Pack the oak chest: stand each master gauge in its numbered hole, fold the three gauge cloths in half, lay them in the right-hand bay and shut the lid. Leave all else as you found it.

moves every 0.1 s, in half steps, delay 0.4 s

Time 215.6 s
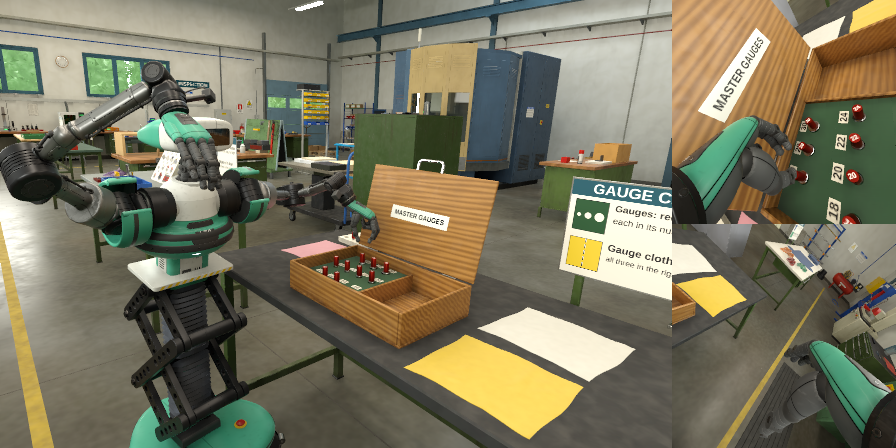C513 R431530465500600500575500434096t515488623i521606624m504606625r487607622l472604602e343529469 L525599608502600500401502516026t515474624i524433625m506433625r490460566l478461560e455578681

L447484595e428546495
L453494600e430542491
L460502602501498502500e433538489
L473508605501494502500e442530487
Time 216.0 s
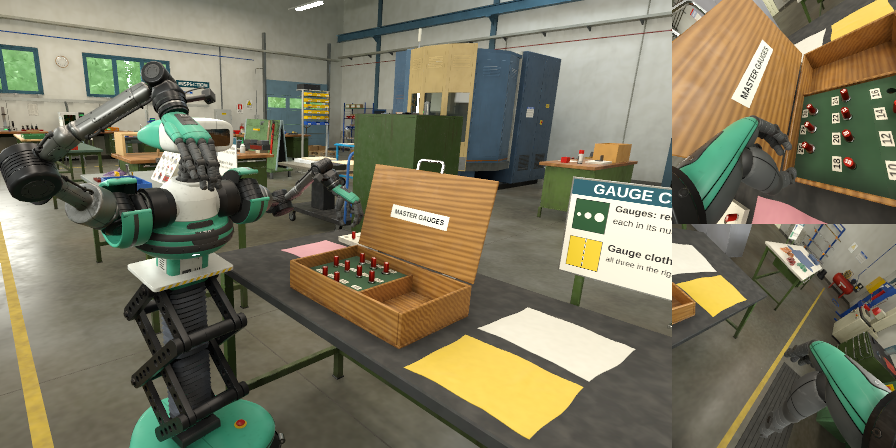C513 R431530465500600500575500434096t515488623i521606624m504606625r487607622l472604602e343529469 L511589622501600500404501528026t515474624i524433625m506433625r490460566l478461560e441587683

L490514607501490502500e459526486
L510522604501488502500e490534480
L529532596501484502500e512534480
L549538586501482502500e514520489
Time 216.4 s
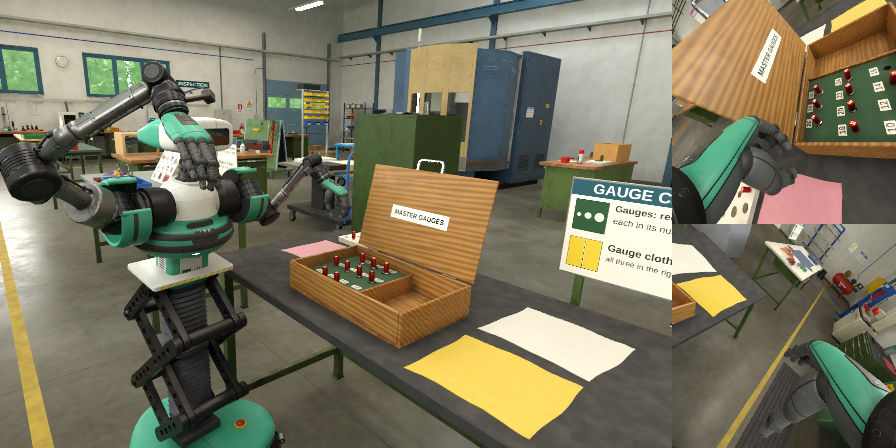C513 R431530465500600500575500434096t515488623i521606624m504606625r487607622l472604602e343529469 L501587642501600500404501529026t515474624i524433625m506433625r490460566l478461560e426597682

L563542578501480502500e514504499
L571542572502478499500e518494504
L574544569502478499500e522490506
L576544568502478499500e528488506
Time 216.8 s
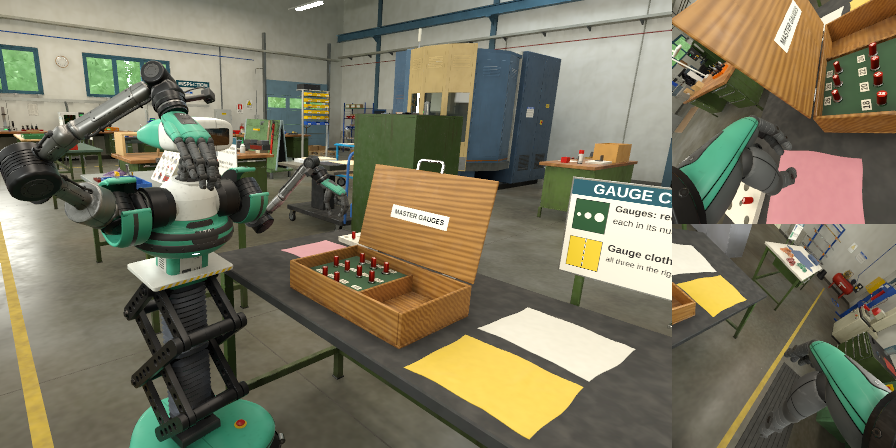C513 R430530465500600500575500434096t515488623i521606624m504606625r487607622l472604602e343529469 L502591662500600500402500521026t515474624i524433625m506433625r490460566l478461560e422603678

L576544568502478499500e534488504
L576544568502478499500e538486503
L577544567502478499500e541484504
L571546562502478499500e540486502
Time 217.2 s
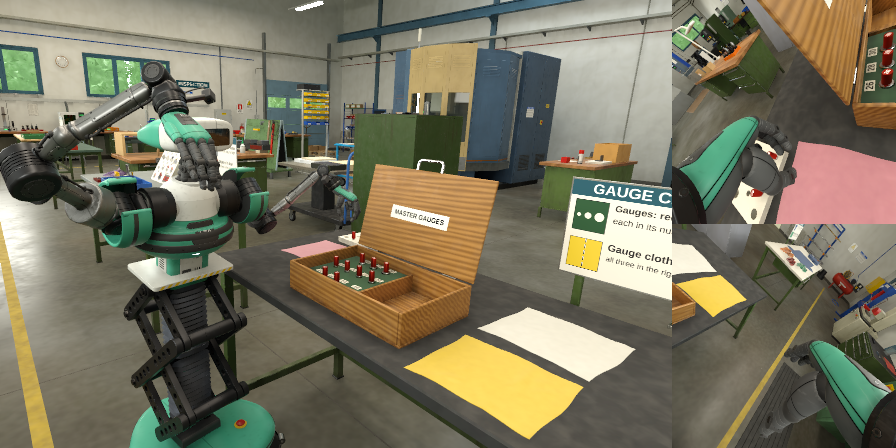C513 R431530465500600500575500434096t515488623i521606624m504606625r487607622l472604602e343529469 L513599676500600499400500509026t515474624i524433625m506433625r490460566l478461560e426603678

L561548552503482498500e534492499
L543542535503488498500
L521534517
L505522504
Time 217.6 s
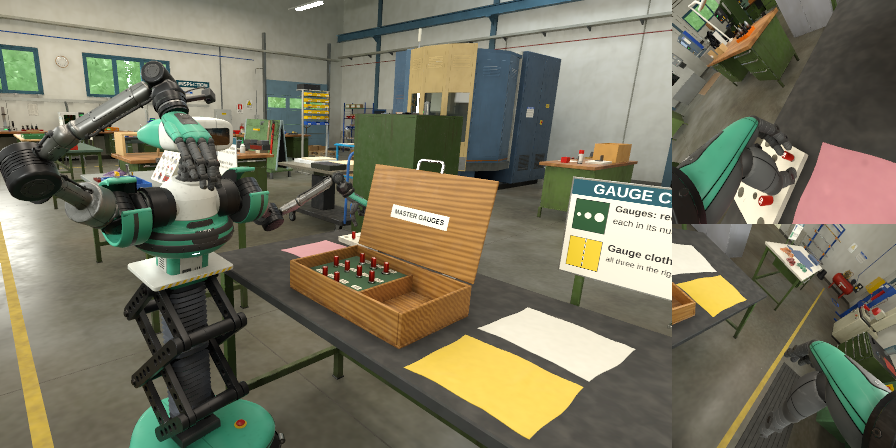C513 R431530465500600500575500434096t515488623i521606624m504606625r487607622l472604602e343529469 L530609692499600499400499493026t515474624i524433625m506433625r490460566l478461560e433600679

hold
hold
hold
hold
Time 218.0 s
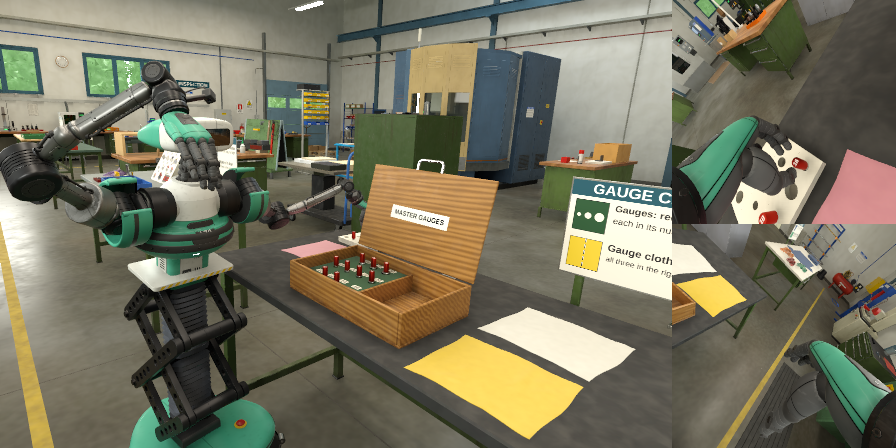C513 R431530465500600500575500434096t515488623i521606624m504606625r487607622l472604602e343529469 L539617699499600500401499484026t515474624i524433625m506433625r490460566l478461560e438599679

hold
hold
L500500500
hold
hold
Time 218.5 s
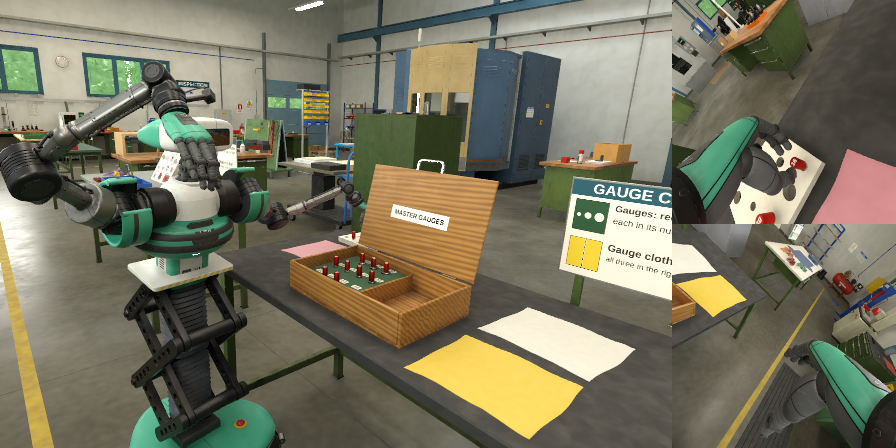C513 R431530465500600500575500434096t515488623i521606624m504606625r487607622l472604602e343529469 L539619699500600500401500484026t515474624i524433625m506433625r490460566l478461560e438599679

L499508498
L500518497
L500528497
L502532496
L500530497
L500522500
L498512501
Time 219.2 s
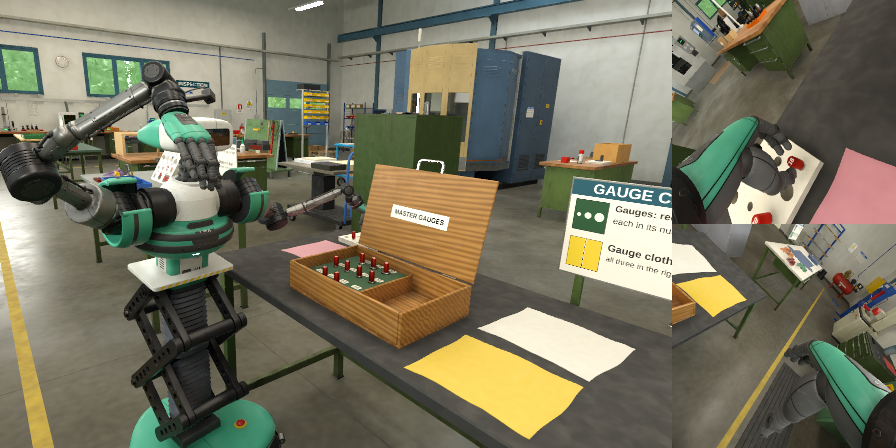C513 R431530465500600500575500434096t515488623i521606624m504606625r487607622l472604602e343529469 L539622699500600500401500484026t515474624i524433625m506433625r490460566l478461560e437600679

hold
hold
hold
Lt500496500i500504500m500505500
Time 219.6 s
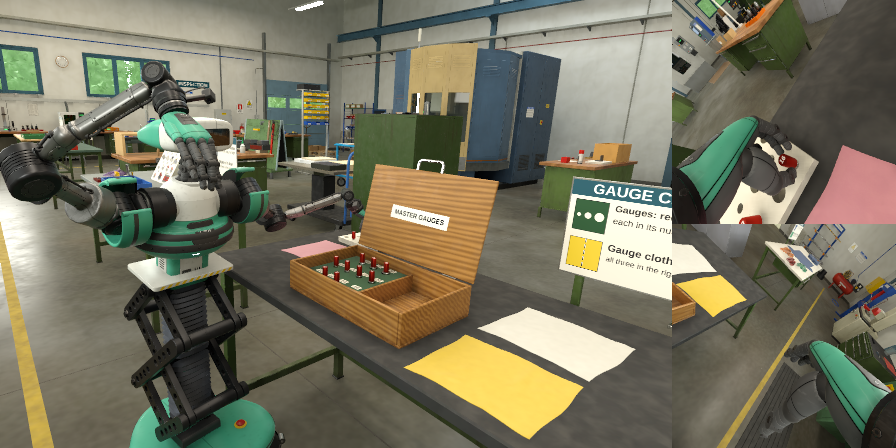C513 R431530465500600500575500434096t515488623i521606624m504606625r487607622l472604602e343529469 L539627699500600500401500484026t515474624i524433625m506433625r490460566l478461560e436601678

hold
Li500504500m500505500
Lt500497500i500504500m500505500
Lt500497500i500504500m500505500
Lt500497500i500505500m500505500
Lt500502500i500505500m500500499
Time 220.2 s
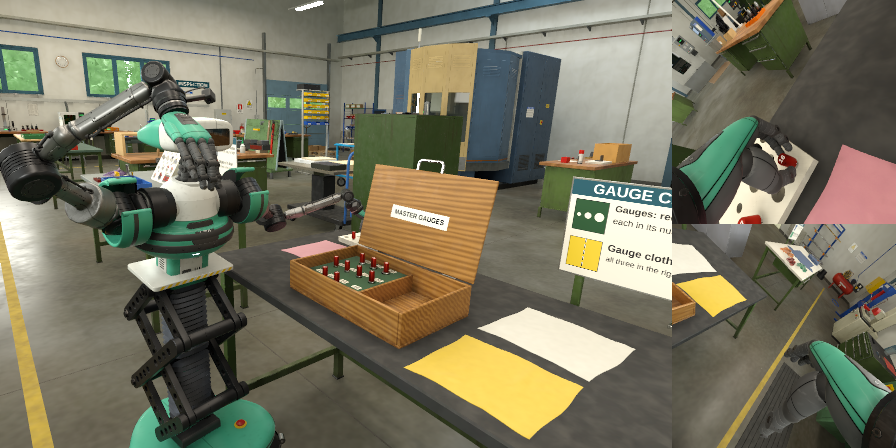C513 R431530465500600500575500434096t515488623i521606624m504606625r487607622l472604602e343529469 L539628699500600500401500484020t515471624i524436625m506437625r490460566l478461560e436601678

Li500505500
Li500505500
Li500505500
Lt501496499i499501499m500501500
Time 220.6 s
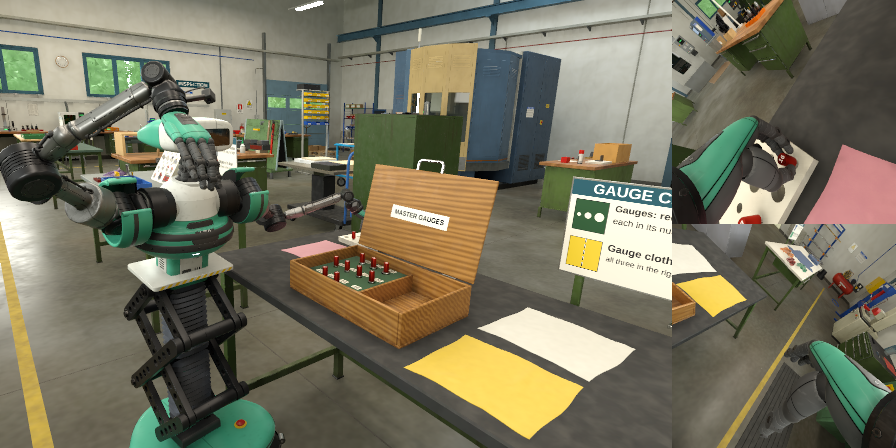C513 R431530465500600500575500434096t515488623i521606624m504606625r487607622l472604602e343529469 L539627699500600500401500484013t515469624i524441625m506441626r490460566l478461560e436601678

Lt501491498i498502498m500503499r500499498l501499498
Lr500500497
Lt501492498i499504498m500504498l501499497
Lt501491498i499505498m500505498r500500497
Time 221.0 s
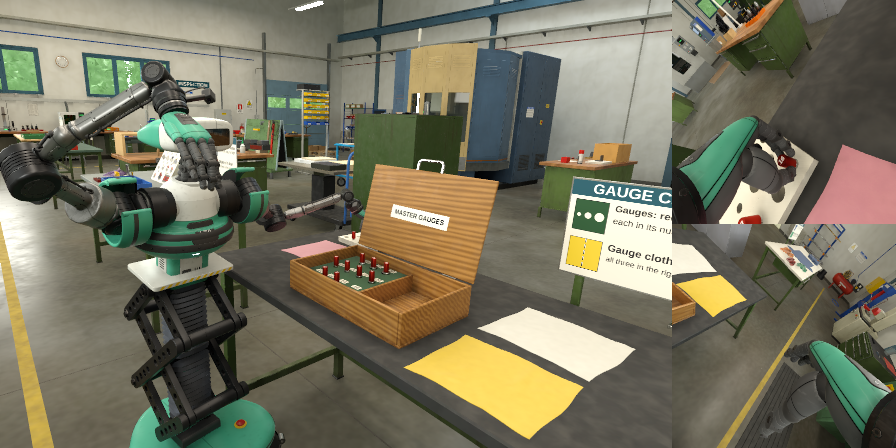C513 R431530465500600500575500434096t515488623i521606624m504606625r487607622l472604602e343529469 L539628699500600500401500484013t515472624i524446626m506441625r490460566l478461560e436601678

Lt501490497r500500497l501500498
Lm500505498r500500497l500500498
Lt500489497i499505498r500500497l500500498
Lm500506497l500500498
